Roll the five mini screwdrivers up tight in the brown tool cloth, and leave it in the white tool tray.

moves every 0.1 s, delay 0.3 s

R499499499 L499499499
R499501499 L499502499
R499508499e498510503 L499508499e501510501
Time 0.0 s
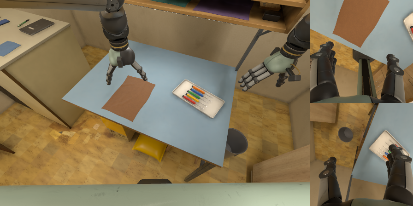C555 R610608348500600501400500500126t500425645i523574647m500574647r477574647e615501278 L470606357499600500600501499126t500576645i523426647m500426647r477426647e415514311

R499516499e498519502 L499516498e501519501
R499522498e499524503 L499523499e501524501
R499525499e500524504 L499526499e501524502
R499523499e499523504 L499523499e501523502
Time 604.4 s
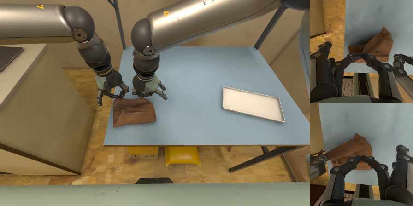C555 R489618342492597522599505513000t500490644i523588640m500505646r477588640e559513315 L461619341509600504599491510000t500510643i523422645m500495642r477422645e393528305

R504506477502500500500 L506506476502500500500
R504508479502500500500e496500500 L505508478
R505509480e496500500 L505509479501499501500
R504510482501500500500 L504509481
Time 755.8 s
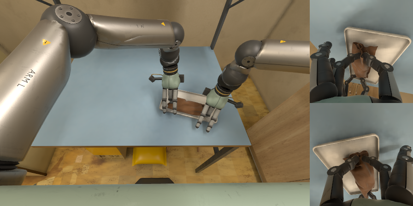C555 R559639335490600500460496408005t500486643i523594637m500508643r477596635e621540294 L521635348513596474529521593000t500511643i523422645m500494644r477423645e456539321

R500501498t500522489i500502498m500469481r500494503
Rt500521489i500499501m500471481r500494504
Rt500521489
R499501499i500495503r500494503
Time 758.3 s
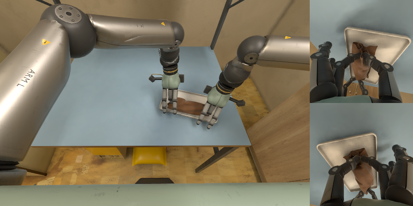C555 R559636334490600500460496408000t500488643i523581643m500506643r477581644e622539293 L521635348513596474529521593000t500511643i523422645m500494644r477423645e456539321

Rt500505499i500505497m500494498
Rt500506498m500492497
Rt500507497m500491496
R499497499t500508497m500489495
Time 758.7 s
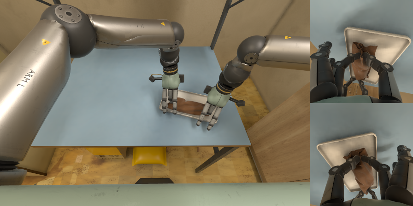C555 R559636334490600500460496408001t500488643i523590639m500506644r477590639e622539293 L521635348513596474529521593000t500511643i523422645m500494644r477422645e456539321

R500496498t500509497i500499500m500488495
R500495497t500509496i500499501m500486494r500499500
R500494497t500510496i500498501m500485493
Rt500512495i500498501m500483492r500498501
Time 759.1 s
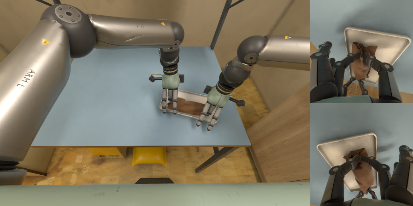C555 R559635334490600500460496408000t500489644i523592637m500506644r477591638e622539293 L521635348513596474529521593000t500511643i523422645m500494644r477422645e456539321

R499498498t500513494i500498501m500482491r500498501
Ri500498501m500481490
Rt500514493i500498501m500480489r500498502
Rt500515493i500498502m500479489r500498502
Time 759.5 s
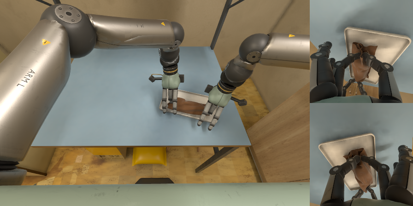C555 R560634334490600500460496408000t500489644i523590639m500506645r477590638e622538292 L521635348513596474529521593000t500511643i523422645m500494644r477423645e456539321

Rt500516493i500498502m500478488r500497502
R499500499t500517492i500498502m500477487r500498501
R499503499t500518491i500497501m500476486
R499505499i500498501m500474485r500498501
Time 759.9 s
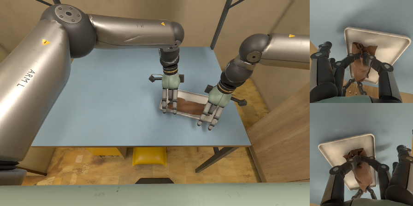C555 R560634334490600500460496408000t500489644i523588640m500506645r477589640e622538292 L521635348513596474529521593000t500511643i523422645m500494644r477422645e456539321

R499505499t500519490i500498501m500473484r500497501
R500505499i500498501m500474485
R500505499t500515493i500499501m500479489
R499504499t500516492m500478488r500501500
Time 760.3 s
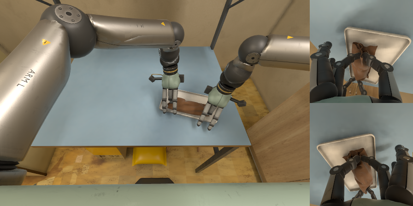C555 R560635334490600500460496408000t500489644i523585642m500506645r477586641e622539293 L521635348513596474529521593000t500511643i523422645m500494644r477423645e456539321

Rt500517492i500501500m500477487
Rt500518491m500476486
Rm500475485r500499500
Rt500519490i500501499m500474484
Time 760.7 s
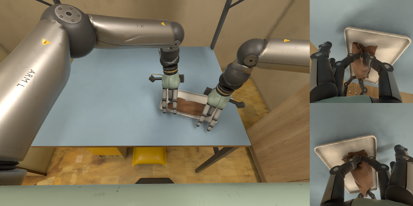C555 R560638334490600500460496408000t500489644i523584642m500506645r477584642e622540293 L521635348513596474529521593000t500511643i523422645m500494644r477423645e456539321

R500499500500499500500t500515492i500503498m500478487r500501499
R500498501t500503497i500510494m500494496r500510494
R500498503500498500500t500490500i500515489m500512501r500513492
R500499503t500486501i500515489m500517502r500516489
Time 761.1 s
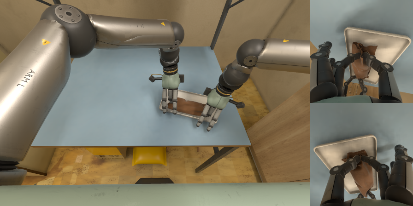C555 R560638334490600500460496408000t500489644i523585642m500506645r477583642e622540293 L521635348513596474529521593000t500511643i523422645m500494644r477423645e456539321

R500499503501498499500t500484502i500509493m500520503r500512491
R500499503501498499500t500490501i500505496m500512501
R500498503500498500500t500496500m500505500
R500498502500498500500t500499500
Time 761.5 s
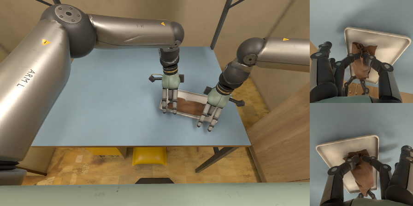C555 R560637335490600500462496407006t500486643i523595635m500509644r477593637e622540293 L521635348513596474529521593000t500511643i523422645m500494644r477423645e456539321

R501498503m500499500
R501499503500498500500
R500499502
hold
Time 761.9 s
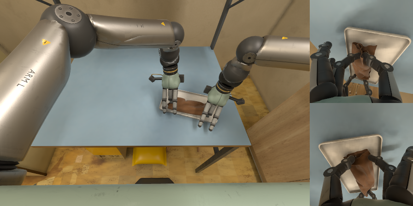C555 R560637337491600500465497406032t500475645i523603629m500524646r477602629e621539294 L521635348513596474529521593000t500511643i523422645m500494644r477423645e456539321

hold
hold
hold
hold
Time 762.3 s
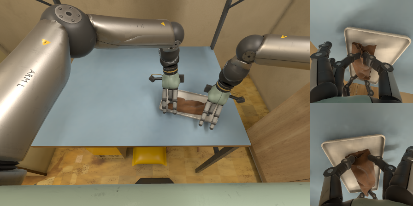C555 R561637338491600500467496406031t500475645i523603629m500523646r477603629e621539294 L521635348513596474529521593000t500511643i523422645m500494644r477423645e456539321

hold
hold
hold
hold
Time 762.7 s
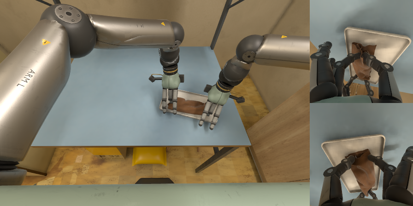C555 R561637338491600500467497406031t500475645i523603629m500523646r477603629e621539294 L521635348513596474529521593000t500511643i523422645m500494644r477423645e456539321

hold
hold
hold
hold
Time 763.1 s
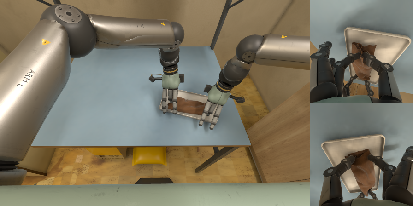C555 R561637338491600500467497406031t500475645i523603629m500523646r477603629e621539294 L521635348513596474529521593000t500511643i523422645m500494644r477423645e456539321

hold
hold
hold
hold
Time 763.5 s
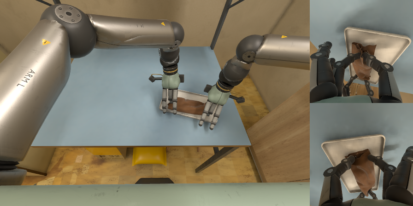C555 R561637338491600500467497406031t500475645i523603629m500523646r477603629e621539294 L521635348513596474529521593000t500511643i523422645m500494644r477422645e456539321

hold
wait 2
R499500499
R499502500
R499504500
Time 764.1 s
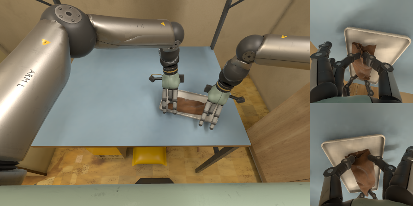C555 R561637338491600500467497406031t500475645i523603629m500523646r477603629e621539294 L521635348513596474529521593000t500511643i523422645m500494644r477423645e456539321

R499505500
R499504501
hold
hold
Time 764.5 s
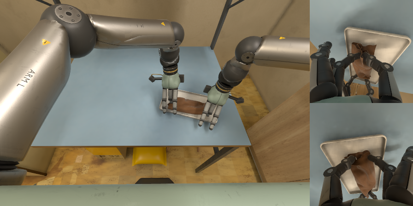C555 R561638338491600500467497406031t500475645i523603629m500523646r477603629e621540295 L521635348513596474529521593000t500511643i523422645m500494644r477423645e456539321

R499502498
R499501498
Rt500498501
hold
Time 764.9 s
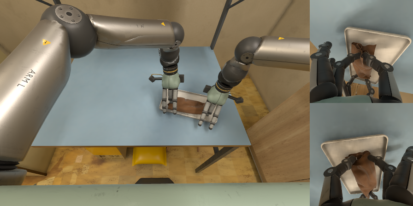C555 R561639339491600500467497406029t500476644i523603629m500523646r477603629e621540295 L521635348513596474529521593000t500511643i523422645m500494644r477423645e456539321

Rt500497502
hold
R499502499t500497502
hold
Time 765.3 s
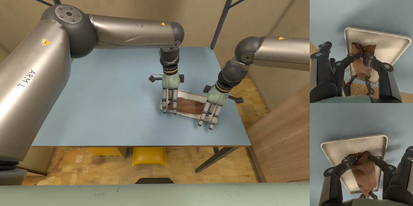C555 R561639339491600500467497406030t500476644i523603629m500523646r477603629e621540295 L521635348513596474529521593000t500511643i523422645m500494644r477423645e456539321

Rt500500501m500499500
R499502499t500504500m500496500
Rt500505500
R499501498t500505500m500496500
Rt500505500m500496500
Rt500505500m500496500
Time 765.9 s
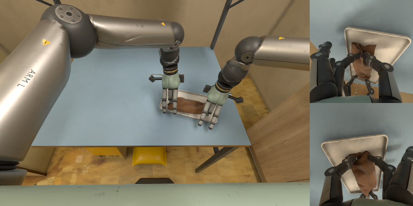C555 R561638339491600500467497406027t500477645i523603629m500522646r477603629e621540295 L521635348513596474529521593000t500511643i523422645m500494644r477423645e456539321

Rt500505500m500495500
R500502498t500504500m500495500
Rt500504500m500495500
Rt500504500m500495500
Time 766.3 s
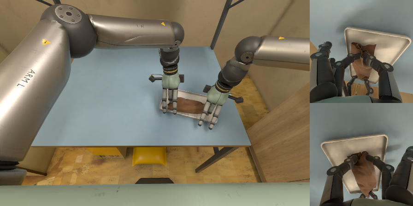C555 R561638339491600500467497406018t500483645i523603629m500518647r477603629e621540295 L521635348513596474529521593000t500511643i523422645m500494644r477423645e456539321

Rm500494500
Rt500498501m500494500
Rm500494499
Rm500493499
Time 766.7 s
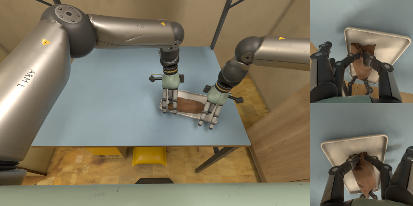C555 R561639339491600500467497406011t500486644i523603629m500515647r477603629e621540295 L521635348513596474529521593000t500511643i523422645m500494644r477423645e456539321

Rt500498500m500493499
Rm500493499
Rt500505498m500491496r500499500
Rt500515494i500497502m500477488r500497503
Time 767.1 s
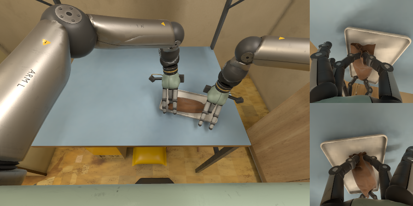C555 R561638339491600500467497406008t500486645i523603629m500511648r477603629e621540295 L521635348513596474529521593000t500511643i523422645m500494644r477423645e456539321

R499501499t500524488i500494505m500466477r500494505
R499501499t500526486i500493505m500463474r500494505
Rt500524487i500494505r500493506
Ri500494505r500494505
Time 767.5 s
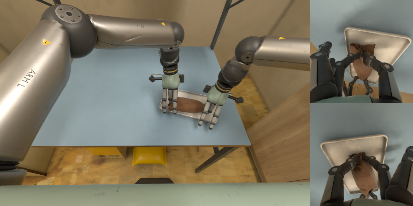C555 R561639339491600500467497406001t500488644i523601631m500507646r477601630e621540295 L521635348513596474529521593000t500511643i523422645m500494644r477422645e456539321

Ri500493504r500496503
Ri500493505
Ri500494504
Ri500493504
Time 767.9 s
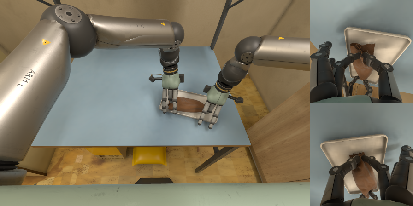C555 R561639339491600500467497406000t500489643i523594636m500507646r477592638e620540295 L521635348513596474529521593000t500511643i523422645m500494644r477423645e456539321

Ri500495503r500499501
hold
Ri500497502
Ri500497501
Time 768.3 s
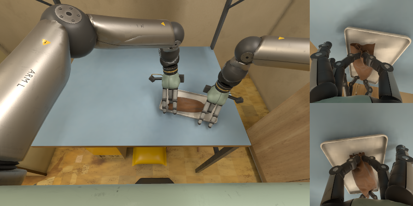C555 R561639339491600500467497406000t500489643i523586642m500507646r477590640e620540295 L521635348513596474529521593000t500511643i523422645m500494644r477422645e456539321

R499499499i500498501
R499498498
R499497498i500498501
R499496498t500521489i500498501m500467478
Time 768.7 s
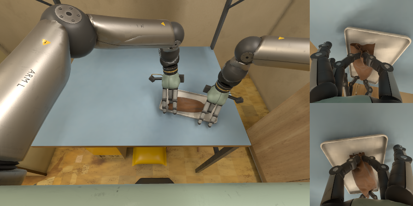C555 R561639339491600500467497406000t500489643i523583644m500507646r477589640e620540295 L521635348513596474529521593000t500511643i523422645m500494644r477423645e456539321

R499495498t500518492i500499500m500472483r500501499
R499495498t500514494i500501499m500477487r500502499
R499495498t500512495i500503498m500480489
R499495498t500513494i500505497m500478488r500501499
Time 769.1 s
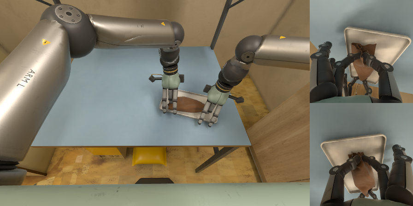C555 R561638338491600500467496406000t500489643i523580644m500507646r477589640e621540295 L521635348513596474529521593000t500511643i523422645m500494644r477423645e456539321

R499495498t500514493m500477487r500502499
Rt500515493m500476486
Rr500499500
Rt500516492m500474485r500499500
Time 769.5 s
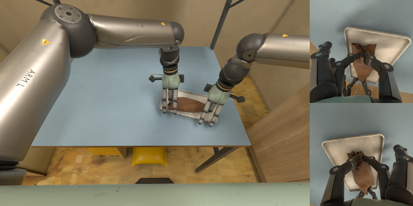C555 R561636338491600500467497406000t500489644i523583642m500507646r477590639e621539294 L521635348513596474529521593000t500511643i523422645m500494644r477423645e456539321

Rm500475485
Rt500514493m500477487r500497502
Rt500513495m500479489r500496502
Rt500510496i500502499m500483491r500497502
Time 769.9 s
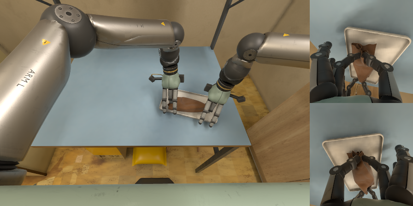C555 R561635338491600500467496406000t500489644i523585641m500507646r477590639e621539294 L521635348513596474529521593000t500511643i523422645m500494644r477422645e456539321

Rt500506498i500503498m500489495r500500499
Rt500503499i500506497m500493497r500505497
Ri500507496r500506496
Ri500506496r500506496
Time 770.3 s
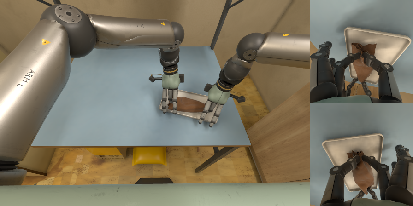C555 R561636338491600500467496406001t500489644i523586641m500507646r477587641e621539294 L521635348513596474529521593000t500511643i523422645m500494644r477423645e456539321

Ri500504497r500505497
hold
Ri500502498
hold
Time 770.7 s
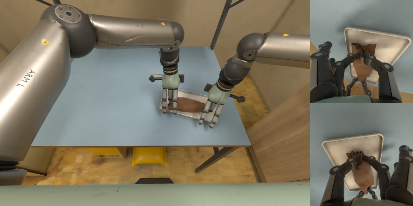C555 R561636338491600500467496406002t500488644i523593637m500508646r477592637e621539294 L521635348513596474529521593000t500511643i523422645m500494644r477422645e456539321

hold
R499499498i500500501
R498498497i500499501
Ri500497502r500499501
R499498498i500498502r500498501
R499498498i500496503
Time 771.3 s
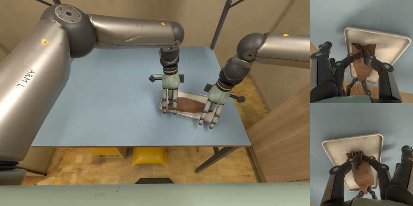C555 R560636337491600500467496406002t500488644i523596635m500508646r477595635e621539294 L521635348513596474529521593000t500511643i523422645m500494644r477423645e456539321

Ri500495503
Ri500499500r500495503
Ri500503498r500493504
Rr500493504
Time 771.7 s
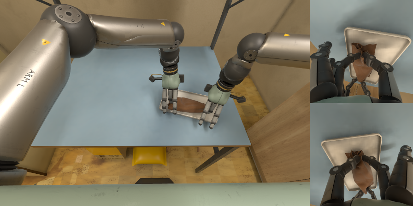C555 R560635337491600500467497406002t500488644i523593637m500508646r477593637e621539294 L521635348513596474529521593000t500511643i523422645m500494644r477423645e456539321

Ri500504497r500494504
Ri500502498m500493497r500497502
Ri500501499
Ri500499501
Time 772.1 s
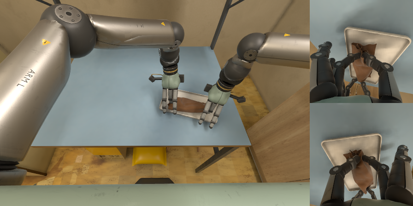C555 R560635337491600500467496406002t500488644i523591639m500508646r477587640e621539294 L521635348513596474529521593000t500511643i523422645m500494644r477423645e456539321

Ri500496502r500501500
Rt500503499i500497502
Ri500500499m500494497r500501499
Rt500504499i500499500m500492497r500502499
Ri500501499r500504497
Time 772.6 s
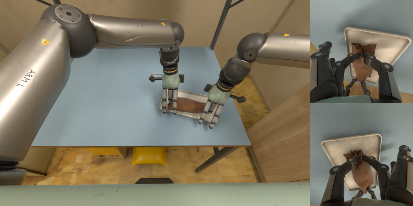C555 R560635337491600500467496406002t500488644i523591639m500508646r477585642e621539294 L521635348513596474529521593000t500511643i523422645m500494644r477423645e456539321

Ri500502499r500506496
Ri500504498
Rt500505498i500504498r500504497
Ri500502498m500491496r500503498
Ri500501499
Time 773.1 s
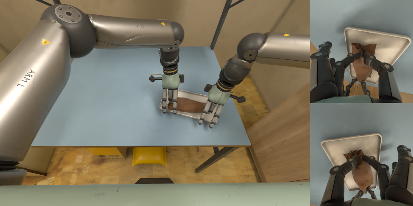C555 R560635337491600500467496406002t500488645i523589639m500508647r477589640e621539294 L521635348513596474529521593000t500511643i523422645m500494644r477423645e456539321

R499497498i500502498
R499496498i500501499
R499495499
R499495499
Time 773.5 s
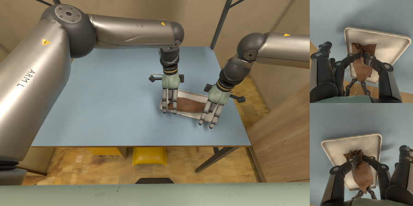C555 R560635337491600500467496406001t500488645i523592637m500508647r477593637e621539294 L521635348513596474529521593000t500511643i523422645m500494644r477422645e456539321

R499496499
R499496499
R499495499
R499495499
